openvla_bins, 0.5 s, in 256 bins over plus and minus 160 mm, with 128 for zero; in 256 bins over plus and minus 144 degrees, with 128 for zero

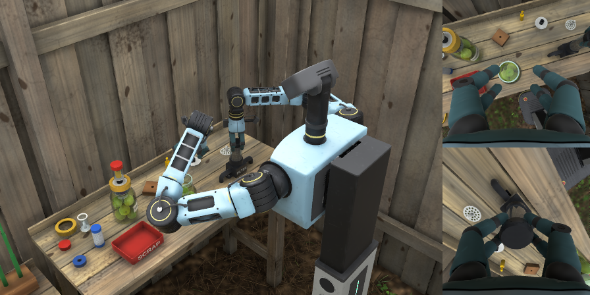R 64 -12 1979, 4 82 57, 8 57 -82, 23, tips 19 -20 130, 19 20 130, -19 26 131, -19 -26 131. L -113 24 1686, -21 45 87, 88 -30 37, 51, tips 19 34 131, 19 -34 131, -19 -34 131, -19 33 131. Base. Camera 1278, -3 -82 -58

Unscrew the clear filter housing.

126 127 129 126 88 99 19 128 128 128 128 128 128 128 128 128 128 128 128 128 128 128 128 128 128 117 128 128 128 128 128 128 128 128 128 128 128 128 128 128 128
